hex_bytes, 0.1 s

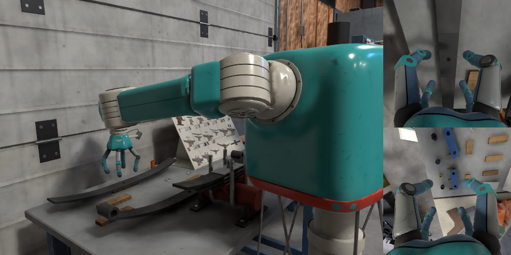R 420 154 1178, -1 100 0, 0 0 100, 73, tips 0 -43 123, 43 0 124, 0 43 123, -43 0 123. L -252 313 976, 1 100 0, 99 -1 10, 80, tips 0 47 123, 47 0 123, 0 -47 123, -47 0 123. Base. Camera 381, 0 17 98, 100 3 0

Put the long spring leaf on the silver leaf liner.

8008008008008008006B88008008008008008008008008008008008007FA81087F8008008005D0800800800800800800800800800800800800800800800
